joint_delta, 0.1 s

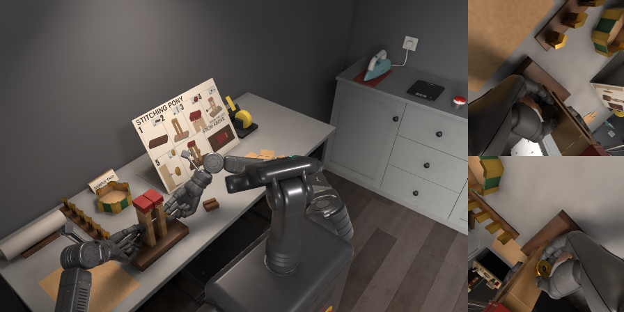R joints 61 47 -63 96 110 -58 116, 478 -59 104, -6 100 0, 18 1 -98, 23, tips 14 27 124, 24 65 125, 6 65 125, -10 43 56, -22 42 51. L joints 45 39 -41 104 88 -65 130, 475 40 106, 6 -100 0, -21 -2 98, 23, tips 16 -28 124, 25 -66 125, 7 -67 125, -10 -42 56, -22 -42 51. Torso joints 358. Base. Camera -267 414 1000, 54 -57 -61, -72 -69 0

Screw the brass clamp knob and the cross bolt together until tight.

R522482488460542446530485t505534486i497483494m500485493r500500500l500500500 L451524503560398610415485t503467486i497518494m499518493r500500500l500500500 B500500500
